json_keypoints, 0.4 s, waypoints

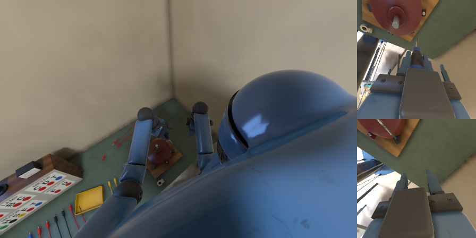R 368 -366 205, 10 12 -99, 76 -65 0, 52. L 422 -212 239, -18 -27 -95, 43 -89 17, 30. Base. Camera 86 -44 951, 44 -35 -83, -62 -78 0
{"right": {"points": [355.9, -380.3, 323.7, 340.6, -343.0, 205.1, 395.0, -389.6, 205.1]}, "left": {"points": [444.3, -180.2, 352.6, 432.9, -234.2, 243.2, 411.7, -190.0, 234.8]}, "base": [0.0, 0.0, 0.000]}

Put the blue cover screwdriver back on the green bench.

{"right": {"points": [371.8, -382.3, 310.9, 396.5, -294.6, 225.0, 452.4, -339.3, 225.3]}, "left": {"points": [498.1, -195.9, 342.2, 458.2, -259.2, 246.3, 470.7, -226.0, 227.6]}, "base": [0.0, 0.2, 0.000]}
